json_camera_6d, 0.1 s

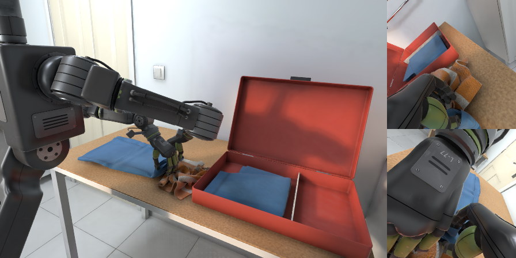R -87 136 1009, -4 95 32, -85 -20 49, 25, tips 15 27 124, 21 66 125, 4 67 125, -13 67 122, -28 69 109. L -120 169 913, -4 95 32, -89 -18 42, 28, tips 15 -24 124, 21 -67 125, 4 -67 125, -13 -67 122, -27 -69 110. Base. Camera 501, 4 -94 -33
{"right": {"position": [-0.087, 0.136, 1.009], "rotation": [-0.529, 0.253, -0.810, -0.847, -0.205, 0.490], "gripper": 0.025, "thumb": [0.015, 0.027, 0.124], "index": [0.021, 0.066, 0.125], "middle": [0.004, 0.067, 0.125], "ring": [-0.013, 0.067, 0.122], "little": [-0.028, 0.069, 0.109]}, "left": {"position": [-0.120, 0.169, 0.913], "rotation": [-0.457, 0.273, -0.846, -0.889, -0.178, 0.423], "gripper": 0.028, "thumb": [0.015, -0.024, 0.124], "index": [0.021, -0.067, 0.125], "middle": [0.004, -0.067, 0.125], "ring": [-0.013, -0.067, 0.122], "little": [-0.027, -0.069, 0.110]}, "base": [0.000, 0.000, 0.000]}

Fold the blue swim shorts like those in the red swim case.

{"right": {"position": [-0.087, 0.136, 1.009], "rotation": [-0.530, 0.254, -0.809, -0.847, -0.204, 0.490], "gripper": 0.025, "thumb": [0.015, 0.027, 0.124], "index": [0.021, 0.067, 0.125], "middle": [0.004, 0.067, 0.124], "ring": [-0.013, 0.067, 0.121], "little": [-0.028, 0.069, 0.109]}, "left": {"position": [-0.122, 0.169, 0.913], "rotation": [-0.457, 0.272, -0.847, -0.889, -0.178, 0.423], "gripper": 0.025, "thumb": [0.015, -0.027, 0.124], "index": [0.021, -0.067, 0.125], "middle": [0.004, -0.067, 0.125], "ring": [-0.013, -0.067, 0.122], "little": [-0.028, -0.068, 0.110]}, "base": [0.000, 0.000, 0.000]}
